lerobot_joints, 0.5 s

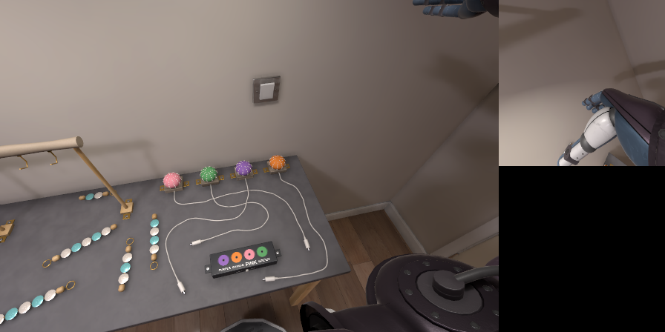R joints 58 118 -19 135 72 -64 144, 380 -379 1470, 91 27 -31, 25 -96 -11, 81, tips 13 -10 103, 18 89 104, 3 90 105, -11 90 102, -24 88 86. Torso joints 829. Base. Head -24 50. Camera 124 -39 1545, 58 -26 -77, -41 -91 0
{"j1.pos": 58.1, "j2.pos": 117.8, "j3.pos": -19.4, "j4.pos": 134.6, "j5.pos": 71.5, "j6.pos": -63.9, "j7.pos": 144.0, "grip.pos": 100, "thumb_x.pos": 12.5, "thumb_y.pos": -10.4, "thumb_z.pos": 103.3, "index_x.pos": 17.8, "index_y.pos": 89.0, "index_z.pos": 104.3, "middle_x.pos": 3.3, "middle_y.pos": 89.6, "middle_z.pos": 105.3, "ring_x.pos": -10.6, "ring_y.pos": 89.9, "ring_z.pos": 102.2, "little_x.pos": -23.6, "little_y.pos": 87.9, "little_z.pos": 85.8, "t1.pos": 829.0, "forward.pos": 0.0, "left.pos": 0.0, "turn_left.pos": 0.0, "pan.pos": -24.2, "tilt.pos": 50.2}

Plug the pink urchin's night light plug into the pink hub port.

{"j1.pos": 58.3, "j2.pos": 118.0, "j3.pos": -19.3, "j4.pos": 134.8, "j5.pos": 71.8, "j6.pos": -64.0, "j7.pos": 143.9, "grip.pos": 100, "thumb_x.pos": 12.5, "thumb_y.pos": -10.3, "thumb_z.pos": 103.3, "index_x.pos": 17.8, "index_y.pos": 89.0, "index_z.pos": 104.3, "middle_x.pos": 3.3, "middle_y.pos": 89.6, "middle_z.pos": 105.3, "ring_x.pos": -10.6, "ring_y.pos": 89.9, "ring_z.pos": 102.2, "little_x.pos": -23.6, "little_y.pos": 87.8, "little_z.pos": 85.8, "t1.pos": 829.0, "forward.pos": 34.0, "left.pos": -12.5, "turn_left.pos": 3.1, "pan.pos": -24.2, "tilt.pos": 50.2}
